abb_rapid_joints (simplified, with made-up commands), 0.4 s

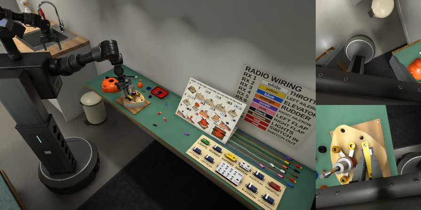R joints 33 124 -75 129 -64 -10 59, 61 -656 98, -28 -25 -93, -68 73 0, 13. L joints 143 -13 -133 90 -30 52 -159, 484 -41 289, 0 0 -100, 0 -100 0, 110. Torso joints 722. Base. Camera -1130 -772 1113, 72 -7 -69, -9 -100 0
T_ROB_R: MoveAbsJ [33.3,123.9,-75.0,129.2,-64.0,-10.0,58.9], v10, fine, tool0;
T_ROB_R: g_MoveTo 13.1;
T_ROB_L: MoveAbsJ [143.3,-13.0,-133.1,89.9,-30.2,51.5,-159.0], v10, fine, tool0;
T_ROB_L: g_MoveTo 110.0;
Set_torso [722.3];
Set_base [0.0,0.0,0.0];

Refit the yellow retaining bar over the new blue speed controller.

T_ROB_R: MoveAbsJ [33.3,123.1,-75.9,128.6,-63.5,-10.7,58.7], v10, fine, tool0;
T_ROB_R: g_MoveTo 10.6;
T_ROB_L: MoveAbsJ [143.2,-13.1,-133.2,89.6,-30.2,51.7,-159.1], v10, fine, tool0;
